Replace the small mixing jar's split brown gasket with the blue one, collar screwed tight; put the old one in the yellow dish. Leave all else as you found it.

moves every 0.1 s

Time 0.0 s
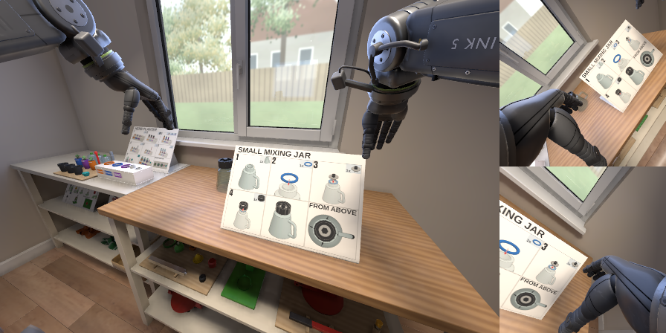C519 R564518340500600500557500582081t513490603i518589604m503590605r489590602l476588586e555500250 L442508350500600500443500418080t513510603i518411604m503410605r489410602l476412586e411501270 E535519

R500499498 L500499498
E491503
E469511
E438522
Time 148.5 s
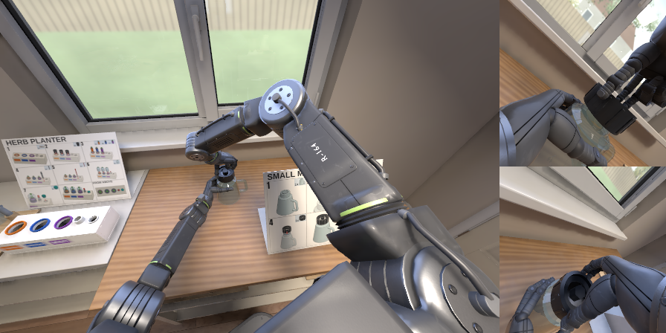C542 R475616374500600500565500576071t513495605i520579605m505579605r492536548l482535542e520534332 L474632374586507550550501414080t513510603i518417605m503415606r490414603l477412586e443606262 E471543

R500498498500437500500t500497499i500501500m500502500e555496512
R500499497499429501500t500497499i500502500m500502500e574515516
R500499497500426501500t500497499i500506500m500508500r500500501l500500501e581529514
R500497499500425501500t500497499i500506500m500510500r500499504l500498504e576532508
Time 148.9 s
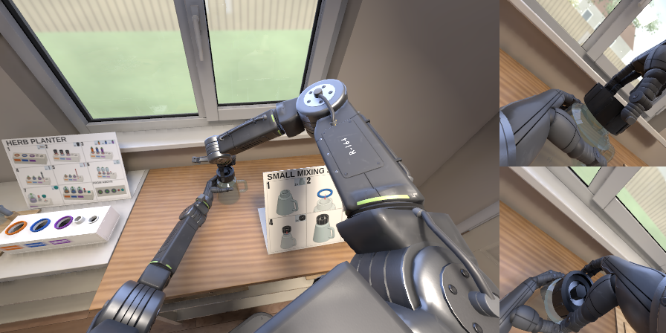C542 R474616374501600498504502600077t513493604i520583605m505583605r492536548l482535543e539535336 L474632374586507550550501414080t513510603i518417605m503415606r490414603l477412586e443606263 E471543

R501497500501425501500t500497499i500506499m500507500r500499503l500499503
R501498500500426502500r500497503l501498503
R501498500500431502500r500498503l501499504
R500497501501438503500t500499500
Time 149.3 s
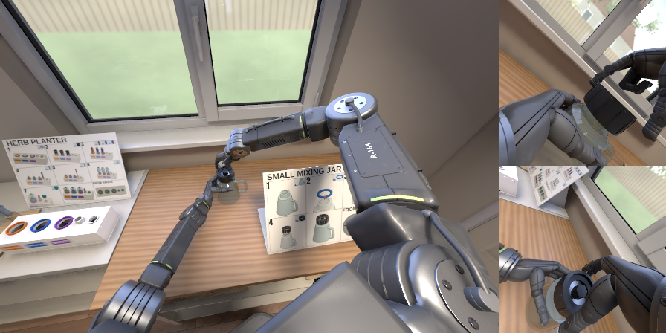C542 R475616373503600497424504565081t513490603i520589604m505590605r492533553l482532548e556541337 L474632374586507550550501414080t513510603i518417605m503415606r490414603l477412586e443606263 E471543

R499496502501442503500e514531500
R499497502501442503500r500500501e504545501
R500498501500438503500r500501501
R500498500499433503500l500500501
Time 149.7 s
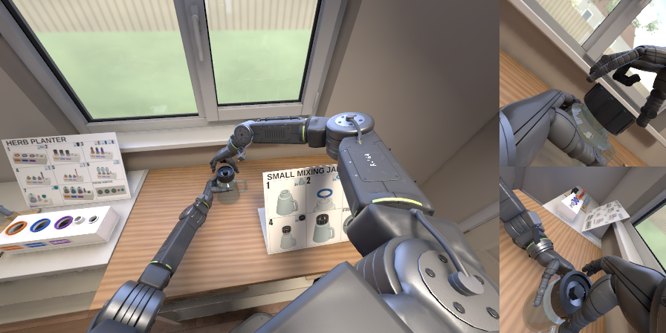C542 R475615375503600500400503505081t513489603i520589604m505590605r492533554l482532549e558551337 L474632374586507550550501414080t513510603i518417605m503415606r490414603l477412586e443606263 E471543

R499498498498431503500r500501501e454527504
R498498497498446503500
hold
R499498497
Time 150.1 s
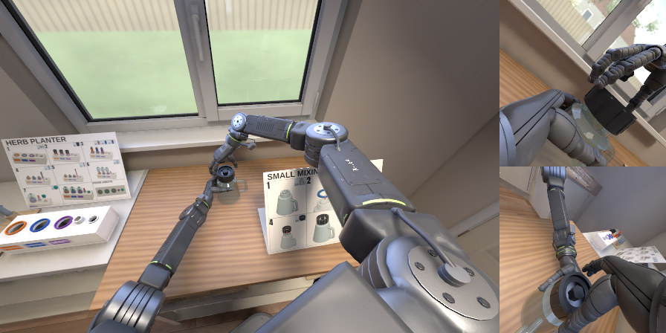C542 R475615374500600500412500452081t513489603i520589604m505590605r492534555l482532550e547558338 L474632374586507550550501414080t513510603i518417605m503415606r490414603l477412586e443606262 E471543

Lr500508501l500501501
hold
hold
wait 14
R499500499t500507501i499495501m500498500
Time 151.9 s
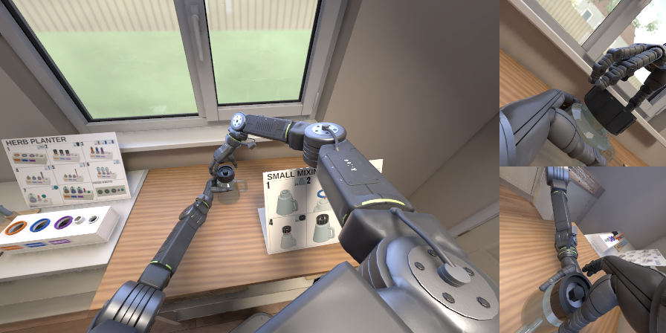C542 R475615374501600500413500451081t513489603i520589604m505590605r492534555l482532550e546558338 L474632374586507550550501414080t513510603i518417605m503415606r490414603l477412586e443606263 E471543

R499501499t500509501i499489501m500492500
R499502499t500508501i500493501m500488500
R499502499t500506500i500495500m500489500
R500502499t500501500i500496500m500495500
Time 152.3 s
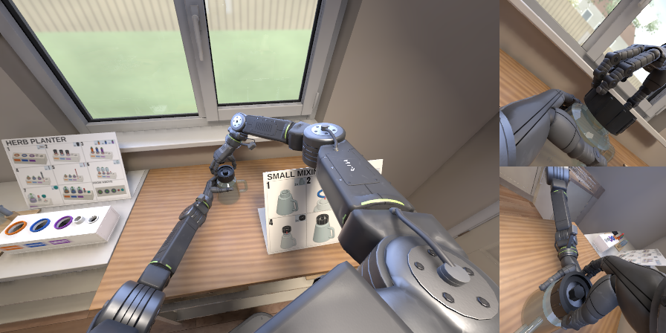C542 R475615374501600500413500451069t513498604i520580605m505579605r492534555l482532550e545559338 L474632374586507550550501414080t513510603i518417605m503415606r490414603l477412586e443606263 E471543

R500502499501503500500t500503501i500499500m501500500
R500501499501523500500t500509501i500498500m500497500r500500499l500501499
R500501499501545499500t500515501i500496501m500495500r500500497l500500498e538486497
R500500499500559500500t501516501i499494501m500493500l501500498
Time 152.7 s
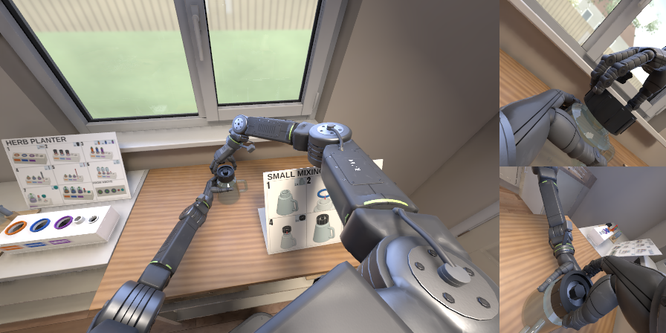C542 R475616375502600501405502469067t512500605i520580605m505579605r492534554l482533549e551557338 L474632374586507550550501414080t513510603i518417605m503415606r490414603l477412586e443606263 E471543

R500500498500564501500i499492501m500492500l501500498e530466496
R499500498500562502500r500500498l501500498
R499500497500559502500m499492500r500500498l500500498e506469498
R499500496500557502500r500500498l500500498e502487499
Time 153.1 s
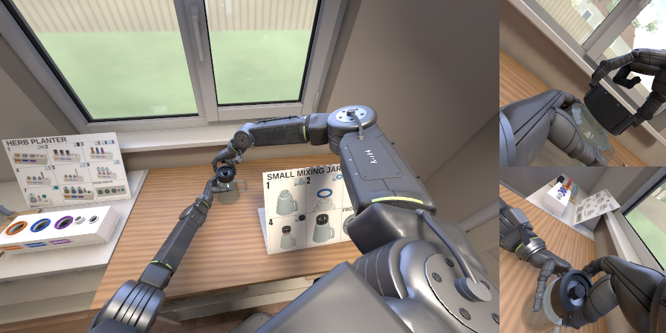C542 R475616375502600500407502537067t512500605i520579605m505579605r492534551l483533547e558547337 L474632375586507550550501414080t513510603i518417605m503415606r490413603l477412586e443606263 E471543

R499500497500561501500e495501501
R499500499501567501500t503514501r500500498l500500498
R499500500502573501500e468504505
R498499500503575500500e452499505
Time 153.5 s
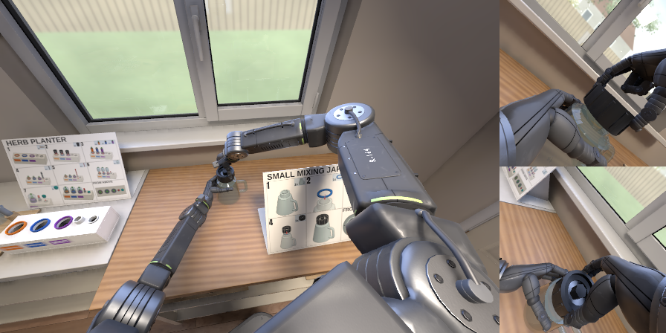C542 R475616374501600497453503588067t511501605i520580605m505580605r492533549l482533545e555547337 L474632374586507550550501414080t513510603i518417605m503415606r490413603l477412586e443606263 E471543

R498500499502576499500e437486502
R499500499502576499500t504514501r499501499l500501499e425478497
R499500499501576498500e418472489
R500499499501574497500e416476482
